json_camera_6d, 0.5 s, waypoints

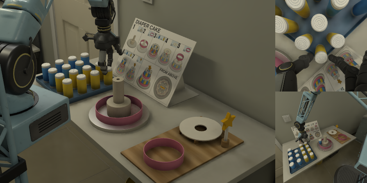R -140 -116 1782, 3 86 52, 23 -51 83, 45, tips 0 -36 176, 30 124 157, 0 32 178, -30 125 157. Base. Camera 839, 0 -88 -47
{"arm": {"position": [-0.140, -0.116, 1.782], "rotation": [-0.972, -0.100, 0.213, 0.233, -0.509, 0.829], "gripper": 0.045, "thumb": [0.000, -0.036, 0.176], "index": [0.030, 0.124, 0.157], "middle": [0.000, 0.032, 0.178], "ring": [-0.030, 0.125, 0.157]}, "base": [0.000, 0.000, 0.000]}

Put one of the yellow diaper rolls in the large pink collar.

{"arm": {"position": [-0.140, -0.112, 1.784], "rotation": [-0.972, -0.100, 0.213, 0.233, -0.510, 0.828], "gripper": 0.021, "thumb": [0.000, -0.022, 0.172], "index": [0.030, 0.119, 0.161], "middle": [0.000, 0.012, 0.172], "ring": [-0.030, 0.119, 0.162]}, "base": [0.000, 0.000, 0.000]}
